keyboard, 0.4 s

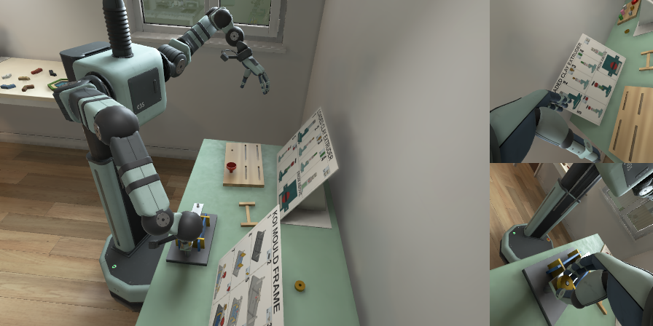R -131 707 551, 1 100 1, -19 -1 98, 22, tips 13 22 104, 20 56 105, 5 57 106, -8 34 52. L 60 462 1104, 0 100 0, -90 0 43, 81, tips 13 10 103, 18 -89 104, 3 -89 105, -11 -90 102. Base. Camera 792, 3 60 80, 100 -6 0

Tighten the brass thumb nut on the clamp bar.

R> e39 x15 thumb 0 3 -1 index 0 -1 0 middle 1 -1 -1 ring 0 0 -2
